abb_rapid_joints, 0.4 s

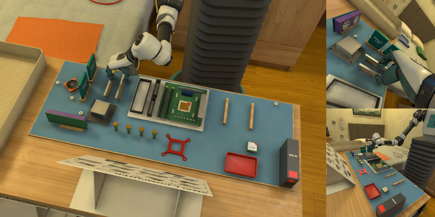R joints 24 17 74 -22 -101 90, 455 -464 75, 0 0 -100, -19 -98 0, 22, tips 15 28 124, 24 66 126, 6 65 125, -10 40 66, -21 39 59. Torso joints 454. Base. Camera 1275 -331 1113, -55 3 -83, -2 100 5
MoveAbsJ [23.9,16.6,74.0,-22.0,-100.6,90.3], vmax, fine, tool0;
g_MoveTo 22.0;
Set_thumb [14.8,28.4,124.5];
Set_index [23.6,65.8,125.8];
Set_middle [6.3,65.1,125.0];
Set_ring [-9.7,40.3,65.8];
Set_little [-21.5,39.2,59.4];
Set_torso [454.1];
Set_base [0.0,0.0,0.0];

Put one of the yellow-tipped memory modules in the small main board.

MoveAbsJ [23.5,14.5,69.5,-26.8,-96.2,92.0], vmax, fine, tool0;
g_MoveTo 22.1;
Set_thumb [15.1,28.8,124.3];
Set_index [23.8,65.8,124.9];
Set_middle [6.3,65.3,125.0];
Set_little [-21.2,39.2,59.3];
